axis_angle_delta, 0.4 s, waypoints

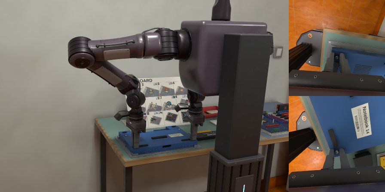R 232 -24 46, 0 0 -100, 98 -21 0, 14. L 231 276 45, 0 0 -100, 100 8 0, 14. Base. Camera -911 690 570, 90 -36 -24, -36 -93 2

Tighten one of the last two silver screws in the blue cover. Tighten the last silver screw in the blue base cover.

right position: 0.1 -0.1 0.0; rotation: 0.00 0.00 1.00 38.6; gripper: 0.0
left position: 0.0 0.0 0.0; rotation: 0.00 0.00 1.00 38.0; gripper: 0.0
base: 0.0 0.0 0.0
